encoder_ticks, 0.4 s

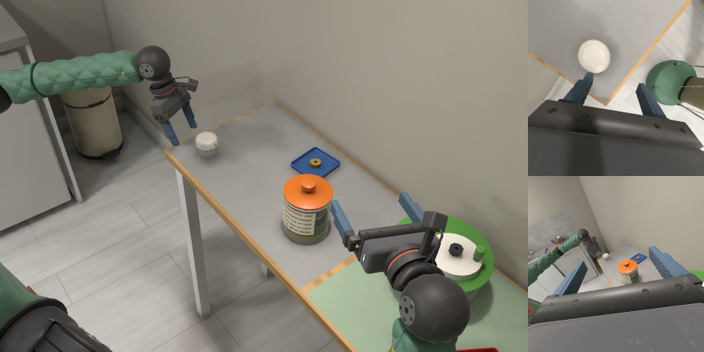R joints 17 58 45 121 -64 76 -7, 509 -541 1233, 66 74 -8, 74 -67 -7, 110. L joints 87 43 -72 110 -82 87 -15, 729 87 956, 4 -33 -94, -99 -13 0, 76. Torso joints 488. Base. Camera -65 -724 1837, 60 41 -68, 57 -82 0
2242,2707,2560,3424,1319,2911,1966,110,3032,2538,1227,3300,1112,3032,1874,76,488,0,0,2048

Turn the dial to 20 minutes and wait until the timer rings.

2239,2705,2561,3424,1318,2911,1964,110,2990,2629,1254,3402,1066,2886,2028,76,489,0,0,2048
